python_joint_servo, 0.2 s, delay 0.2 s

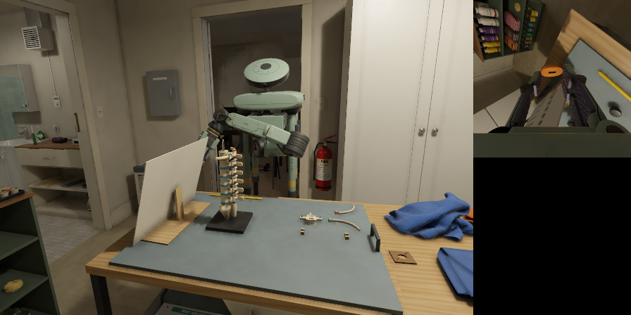R joints -37 100 57 133 86 81 48, 561 -271 1037, 34 -48 -81, -40 70 -59, 37. Torso joints 620. Base. Camera 1683 259 1355, -93 -27 -24, -27 96 -4
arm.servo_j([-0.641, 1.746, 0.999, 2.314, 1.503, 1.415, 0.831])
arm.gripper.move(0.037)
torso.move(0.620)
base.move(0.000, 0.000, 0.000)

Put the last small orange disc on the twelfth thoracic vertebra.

arm.servo_j([-0.672, 1.749, 0.917, 2.250, 1.403, 1.395, 0.385])
arm.gripper.move(0.029)
